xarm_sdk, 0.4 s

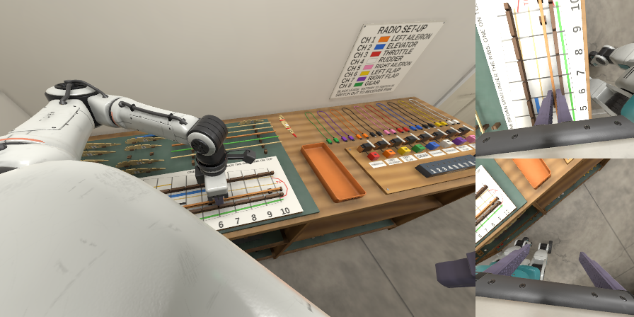R 297 -225 269, 0 0 -100, 0 -100 0, 128. L 294 223 46, -1 0 -100, -69 -72 0, 10. Base. Head 34 49. Camera 135 44 504, 55 37 -75, 56 -83 0
right.set_servo_cartesian([296.6, -225.2, 268.7, -179.9, 0.1, 0.0])
right.set_gripper_position(850)
left.set_servo_cartesian([294.5, 223.3, 45.8, 179.8, 0.4, -43.8])
left.set_gripper_position(65)
base.move(0.0, 0.0, 0.0)
head.move(34.3, 48.7)

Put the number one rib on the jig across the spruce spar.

left.set_servo_cartesian([292.0, 241.3, 76.1, 180.0, 1.1, -43.8])
left.set_gripper_position(128)
